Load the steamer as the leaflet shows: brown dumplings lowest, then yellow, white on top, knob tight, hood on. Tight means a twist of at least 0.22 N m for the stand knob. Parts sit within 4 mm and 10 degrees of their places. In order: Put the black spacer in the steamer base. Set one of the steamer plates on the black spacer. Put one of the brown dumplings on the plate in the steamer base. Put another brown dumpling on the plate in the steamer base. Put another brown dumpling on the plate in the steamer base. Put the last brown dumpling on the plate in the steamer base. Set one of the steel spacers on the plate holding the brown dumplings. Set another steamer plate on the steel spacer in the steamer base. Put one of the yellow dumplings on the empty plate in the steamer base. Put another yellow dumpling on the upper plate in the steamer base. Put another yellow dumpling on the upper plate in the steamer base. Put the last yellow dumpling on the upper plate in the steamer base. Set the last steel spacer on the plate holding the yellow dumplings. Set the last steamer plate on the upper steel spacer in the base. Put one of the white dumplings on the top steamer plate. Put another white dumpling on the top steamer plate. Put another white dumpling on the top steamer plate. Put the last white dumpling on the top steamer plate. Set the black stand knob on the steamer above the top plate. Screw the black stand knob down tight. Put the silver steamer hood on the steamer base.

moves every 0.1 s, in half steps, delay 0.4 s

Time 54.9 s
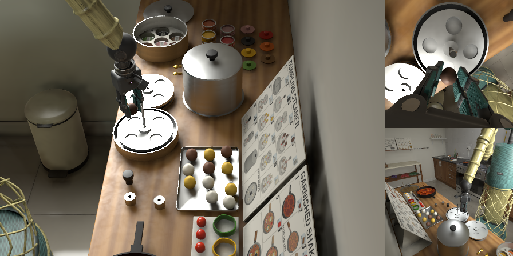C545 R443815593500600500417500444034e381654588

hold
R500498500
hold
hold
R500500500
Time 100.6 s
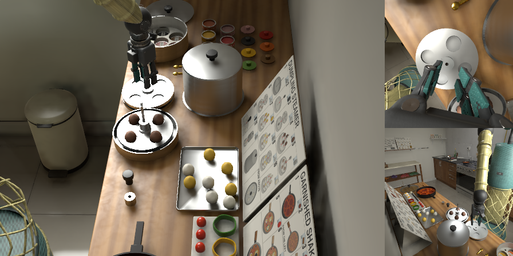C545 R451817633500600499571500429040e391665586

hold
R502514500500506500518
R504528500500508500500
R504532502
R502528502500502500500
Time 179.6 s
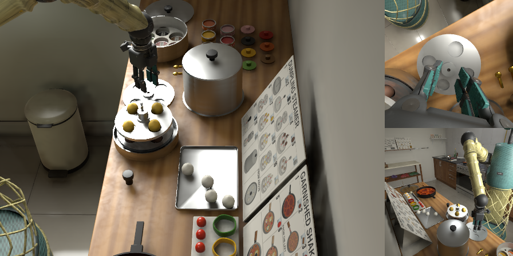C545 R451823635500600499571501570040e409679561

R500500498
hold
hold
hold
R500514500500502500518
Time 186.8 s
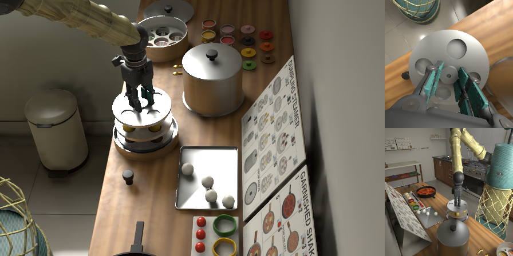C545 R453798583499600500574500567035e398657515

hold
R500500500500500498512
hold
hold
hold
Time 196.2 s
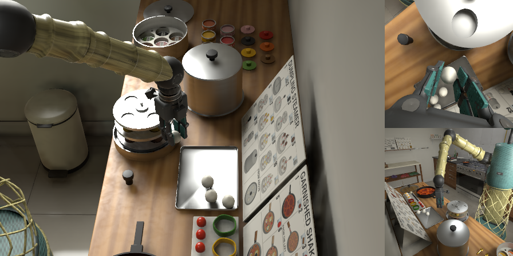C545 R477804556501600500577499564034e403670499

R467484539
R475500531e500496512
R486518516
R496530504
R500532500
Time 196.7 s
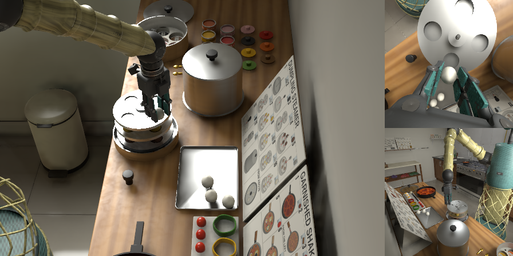C545 R466794569501600500577500563034e397659505

R500526500
R498514500
R498504500
hold
hold
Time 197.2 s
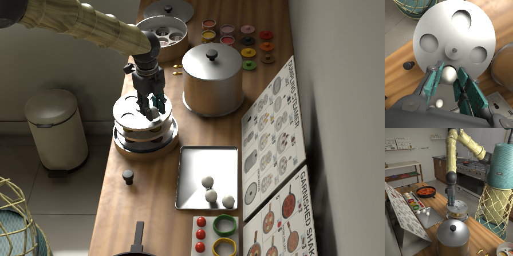C545 R462799573500600500577500564034e399661508

R500500502500500500509
hold
hold
hold
R500488500
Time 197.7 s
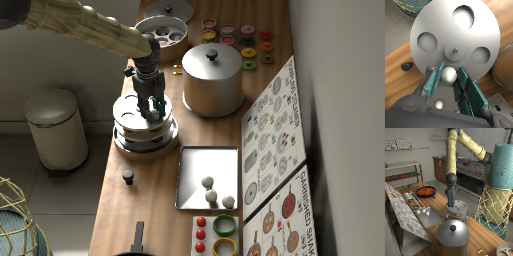C545 R462801573500600500577500564034e400662509

R500464500
R506456494
R516470482500502500500
R529494469500504500500
R543514459500504500500
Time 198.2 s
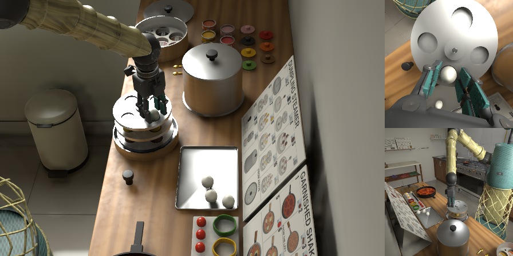C545 R462799573500600500577500564043e400661509

R547524453500506500500
R547524451500506500500
R551528447500506500500
R558540439498508500500
R566550432498510498500e525558477
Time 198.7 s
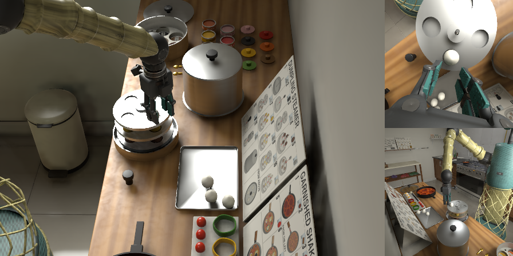C545 R470796565500600500579500561043e399661504

R568554430500508498500e525564475
R566554430500508498500e524564481
R562552434500508498500
R555544443500508498500
R545536455500506498500
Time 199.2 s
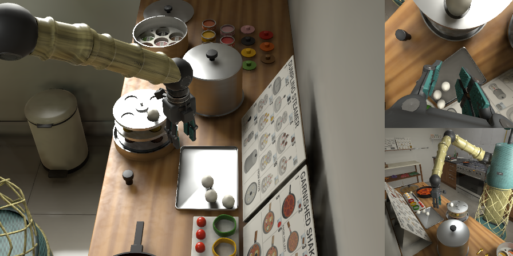C545 R486806549500600500583500555043e404674498

R529522471
R512508490
hold
hold
hold
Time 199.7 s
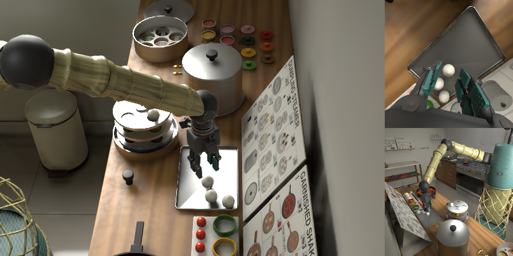C545 R501819532499600500587500550043e410691494

hold
R500520500500502500500
R502538500
R502540500
R500532500
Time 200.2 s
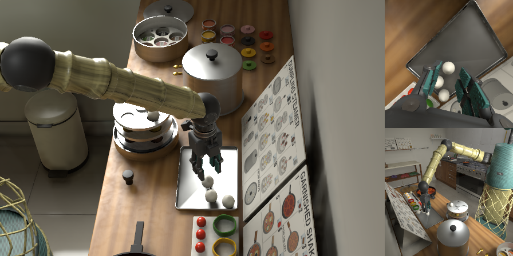C545 R502819532500600500587500550043e411692494

R498528500
R498522502
R500514502
hold
hold
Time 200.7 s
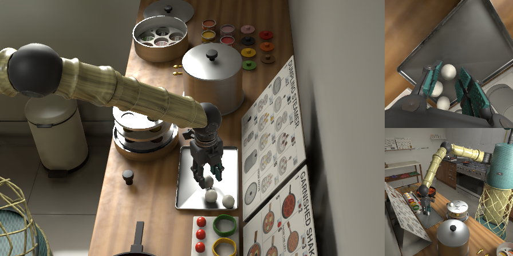C545 R502829531500600500587500549043e413697495

hold
hold
R498498502498500500490
hold
R498498500500500500500
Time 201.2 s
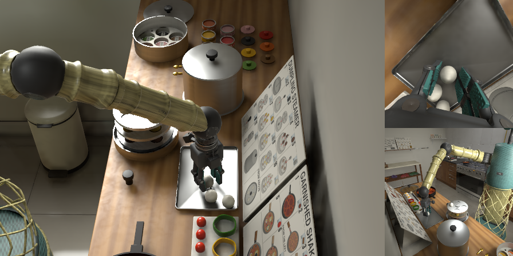C545 R502831532500600500587500549043e414699496

hold
R500500500
hold
hold
hold
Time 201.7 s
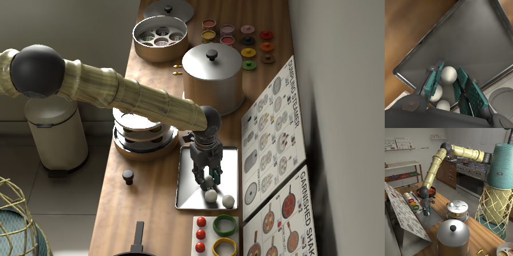C545 R502831531500600500587500549034e413699496

R498496502
R500480502
R500460500
R498444500
R498442500
R498464502
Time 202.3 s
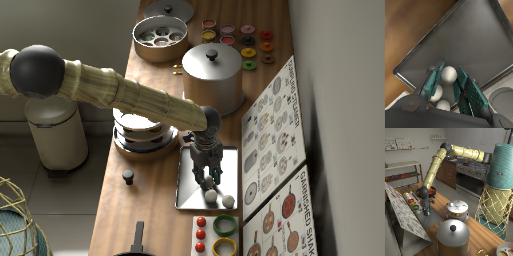C545 R502831532500600500587500549033e414699496

R500488502
hold
hold
hold
hold
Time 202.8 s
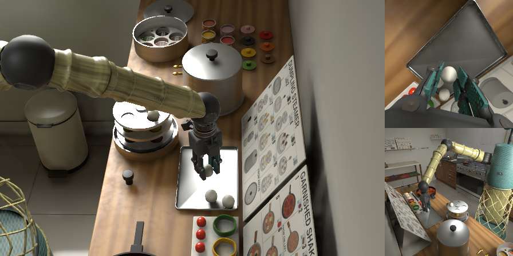C545 R502819532500600500587500549033e411691495

hold
hold
R482486516500498500500
R465470537500496500500e488466498
R451452553500496500500
R440446562500496500500
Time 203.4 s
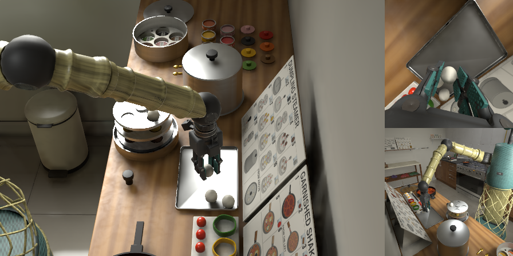C545 R502819532500600500587500549033e411692495

R436444568500494500500
R436444568500494502500
R436444570500494502500
R434446570500494502500
R432448572500494502500e475448521
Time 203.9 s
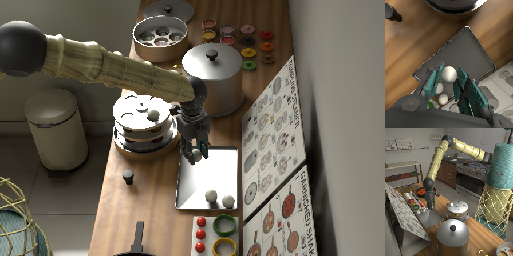C545 R492811542501600500586500552033e407681496

R432452574500494500500e475452523
R430462576500494500500
R428474576500494502500
R432486574500494502500
R436498570500496502500
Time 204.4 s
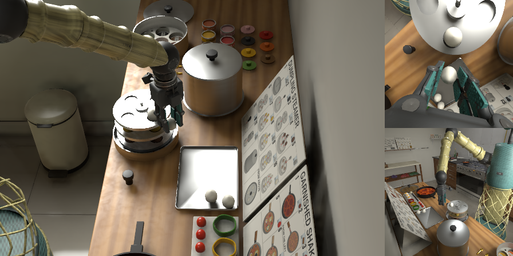C545 R474796561500600500582500557033e399664502

R442504561500496502500
R449508553502496502500
R455512547502496500500
R461518541500496500500
R477526525
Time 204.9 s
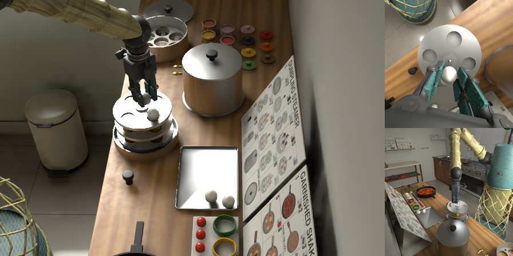C545 R455790581500600499579500561033e394653513

R490534510e516520510
R498536500e518522504
R500532498e514518508
R500518500e508508506
Re502502502
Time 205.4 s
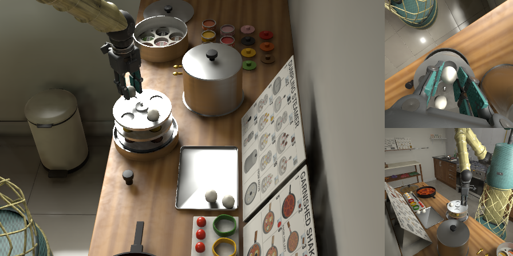C545 R444795593500600499577500564033e394651524

hold
hold
R500500500
hold
hold
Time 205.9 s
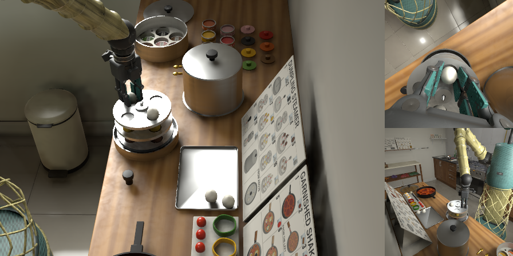C545 R444801593500600500577500564033e398655525

R498498502
R498496504
hold
hold
hold
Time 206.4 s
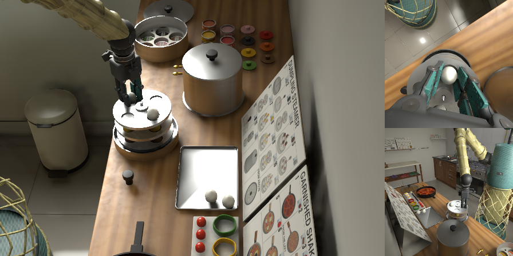C545 R444801593500600500577500564033e397655525

R500500500500500500510
hold
hold
hold
hold
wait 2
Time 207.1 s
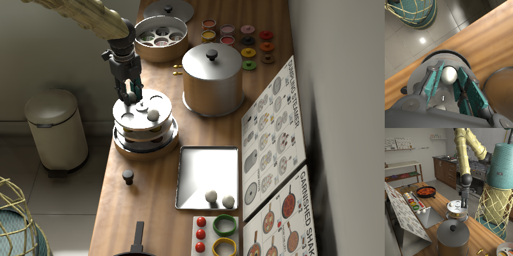C545 R443801593500600500577500563033e397655526

hold
R498496500
R498476500
R500458500
R508458492
R515470478500498500500
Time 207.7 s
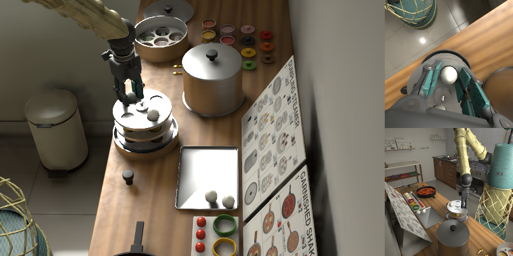C545 R443801593500600500577500563043e397655526

R531484461
R543492449500496500500
R547494445500496500500
R545496445500496500500
R550500439500496500500
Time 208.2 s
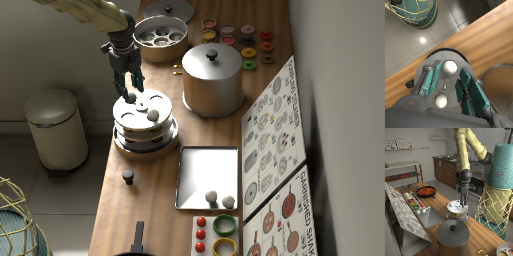C545 R445792591500600500577500564043e394651521

R558506428500496500500
R562514422500494500500
R562522422500494498500e515542450
R560528426500496498500
R560534428500496500500
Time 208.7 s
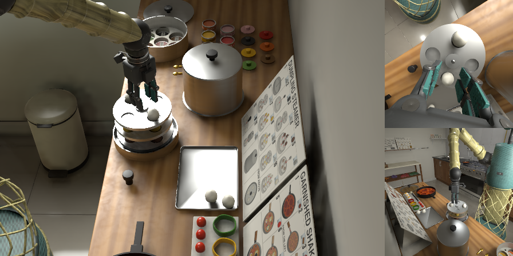C545 R458791576500600500574500567043e395656507

R560538430498494498500
R558542431498494498500
R556542429500496498500
R556542429500496498500
R556542431500496498500
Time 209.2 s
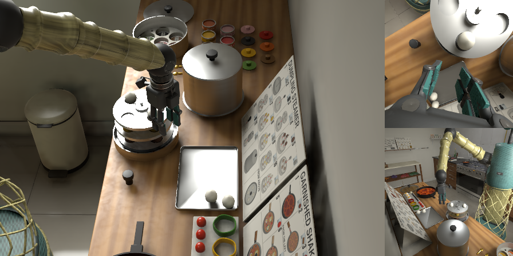C545 R475798554499600501571500570043e399668494

R556544433500496498500e517562478
R554542435498496498500e515562478
R550538437498496498500e516556486
R541530451500496498500e512542494
R529522465
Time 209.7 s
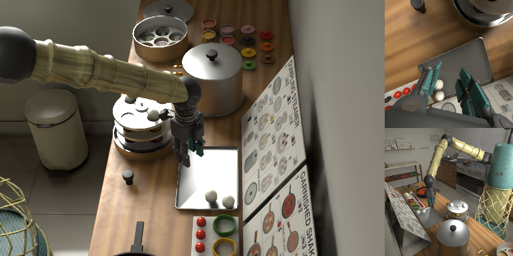C545 R491810534500600500568500574043e404682487

R516510484
hold
hold
hold
R500498502500498500500
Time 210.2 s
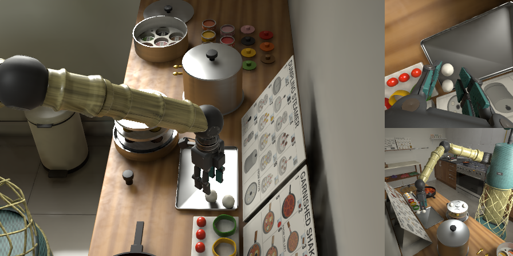C545 R504820518500600500565500576043e408697483

R498510500
R498528500
R498538502
R500536502
R500530502
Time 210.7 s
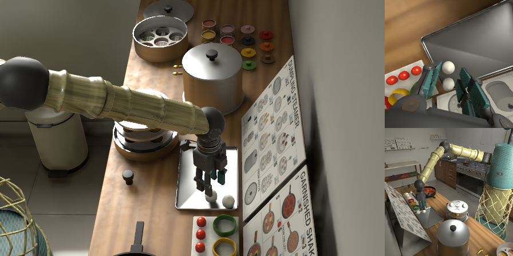C545 R504820518500600500565500576043e408697484

R498526500
R498518500
hold
R498500502
hold
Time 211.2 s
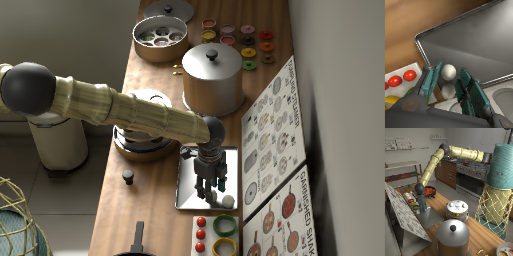C545 R504829518500600500565500576043e411703485

hold
R500498500500500500490
hold
hold
R498500502
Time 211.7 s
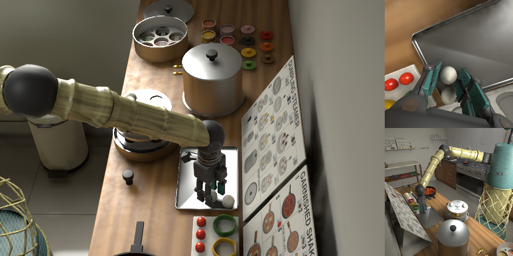C545 R504831518500600500565500576043e411704486

hold
hold
hold
hold
R500496500
R500480500
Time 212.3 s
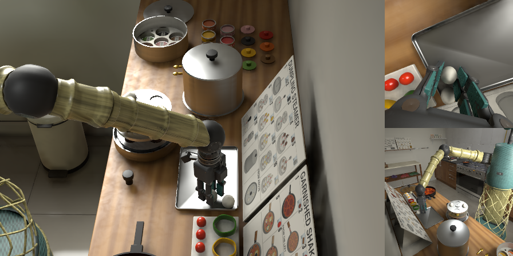C545 R504831518500600500565500576033e411704486

R498460502
R498444502
R498442502
R500462500
R500488500
hold
R500500502
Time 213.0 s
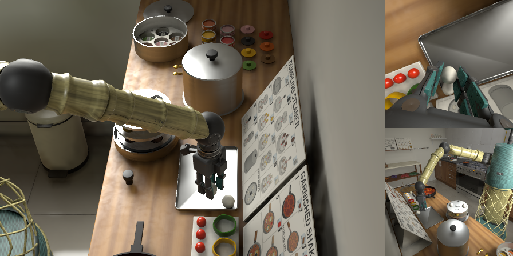C545 R504822518500600500565500576033e409699484

hold
R496496504
R482488516500492500500
R467478531500482500500e488474490
R449468545500474500500e482462488
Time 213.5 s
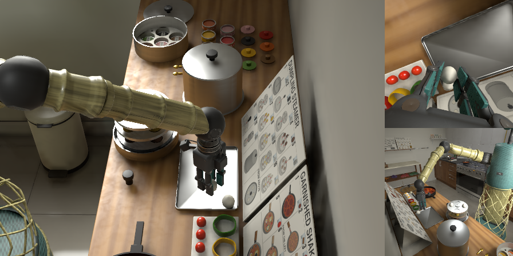C545 R504819518500600500565500576033e408696484

R439462556498470500500e480456491
R435460560500466500500e478454491
R434460562500464500500e478456493
R433462560500466502500
R433460560500466502500
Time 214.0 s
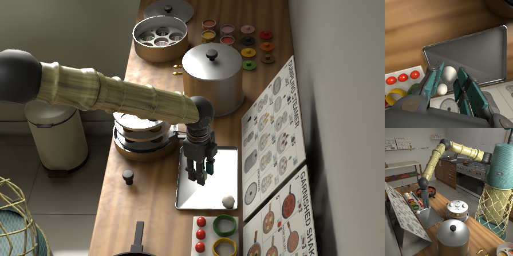C545 R496814525500600500552500585033e406691482

R434460562500466500500
R434460562500466500500
R434462562500464502500
R435464560500464502500
R435468560502466502500e488478500
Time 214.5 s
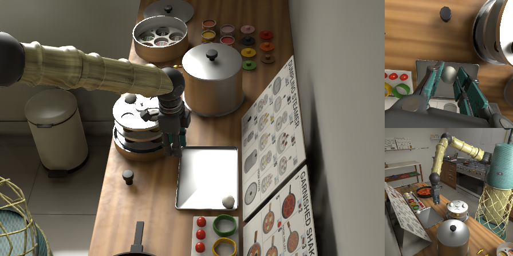C545 R478804542501600499522500598033e400678481

R435472558502468502500e490482502
R441480554500470502500e494486508
R447490547500472502500
R451494545500474500500
R455496541500476500500
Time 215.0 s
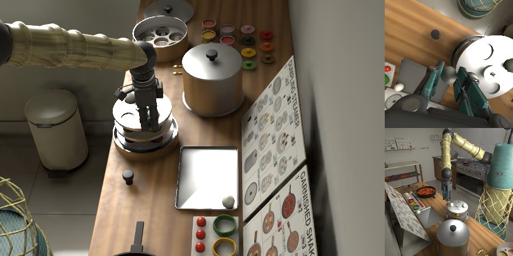C545 R460794558501600500488500599033e395669482

R461502535500480502500
R469512529502484502500
R484524516
R494534504500498500500
R498534500
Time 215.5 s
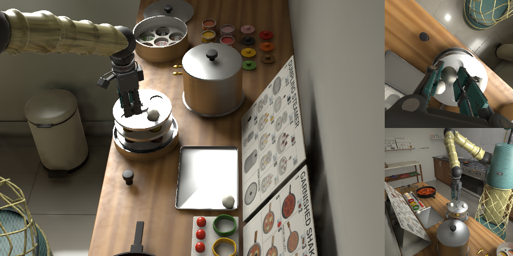C545 R446792571501600499464501593033e394665486

R500528502
R500516502
hold
hold
R498498496
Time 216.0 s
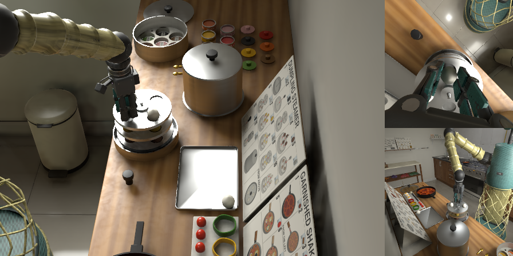C545 R443799574500600500459500591033e397667490

R498500494e500506488
hold
R500500498
hold
hold
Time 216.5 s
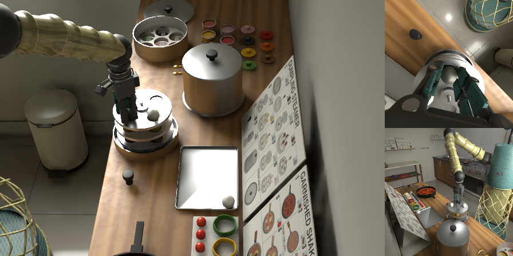C545 R443801573500600500459500591033e398668491

R498500500500498500510
hold
R500500500500500500500
R500498502
R500494502
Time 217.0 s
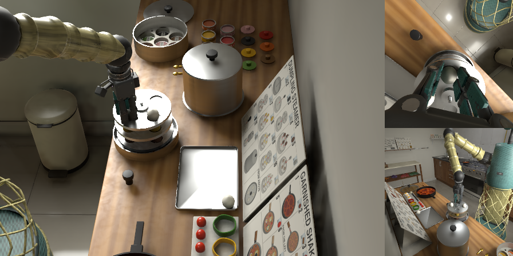C545 R443801573500600500459500591034e398668489

R500474502
R500452500500502500500
R506452494500506500500
R514464488500512500500
R525482479500520500500
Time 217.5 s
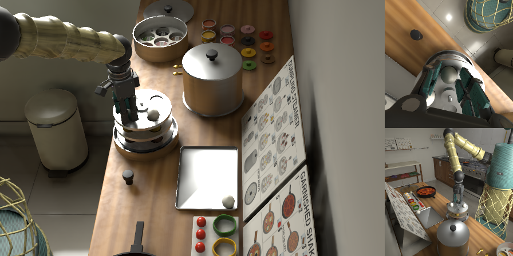C545 R443800573500600500458500591043e398668489

R533494475500526500500
R537498471500530500500
R543500465498536500500
R555508457498546500500e504512494
R567516448500554500500e508518494
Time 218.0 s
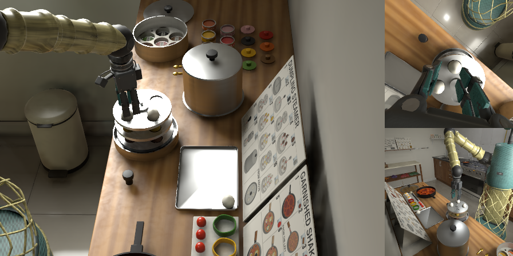C545 R447790569500600500470500595043e394664486

R574528438500560500500e514520500
R576534438500562500500
R577538440500562500500
R577536440498562500500
R576538438498562500500
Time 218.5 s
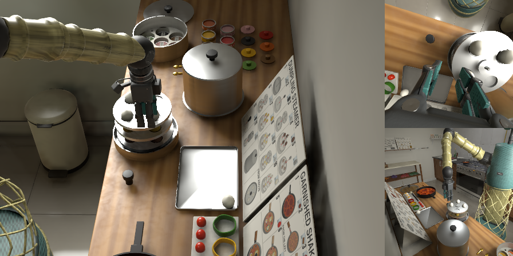C545 R462793557500600500512500599043e394666484

R576538438498564498500
R576538438498564498500e526542513
R576538438498562498500
R576540436498562498500
R576538438500562498500
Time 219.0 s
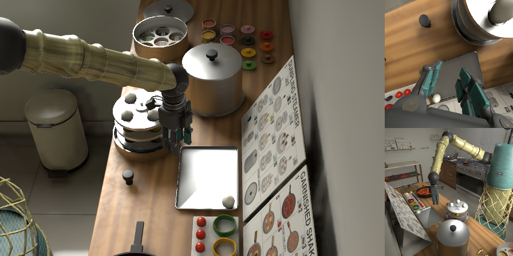C545 R484803540499600500567501575043e400674487

R575536442500560498500
R569534444498556498500
R555528455498546500500
R541520469500534498500
R522510485500520498500
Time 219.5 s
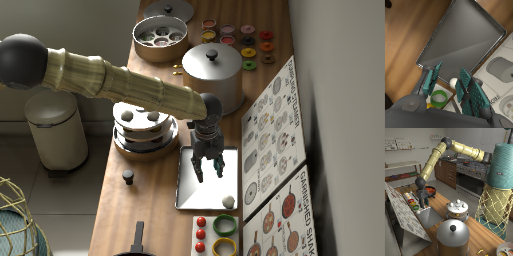C545 R505814522499600500597501523043e408688491

R506502496
hold
hold
R498520502
R498540502
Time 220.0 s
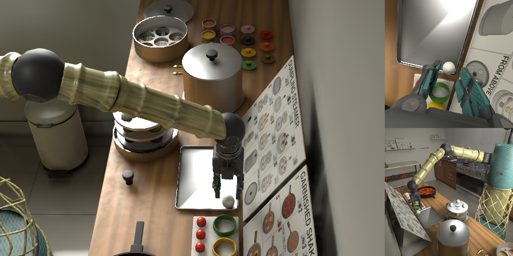C545 R516820513499600500600501490043e414701496

R498546502
R500536502
R500528502
R498524502
R498514502
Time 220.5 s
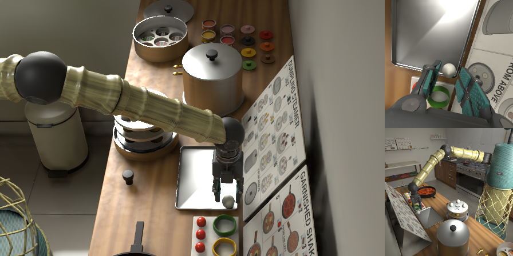C545 R516826513499600500600501491043e415704496

hold
R498502500
hold
R498502500500500500490
hold
